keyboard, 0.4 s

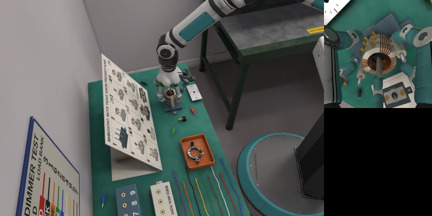R -21 819 732, 1 100 0, -98 1 -21, 78, tips 0 -48 147, 45 -14 147, 28 38 147, -28 38 147, -43 -14 146. Camera 884, -6 78 62, 100 7 0

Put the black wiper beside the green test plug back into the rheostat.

> r14 x1 thumb 0 1 0 index -2 0 0 middle -1 -1 0 ring 1 -1 0
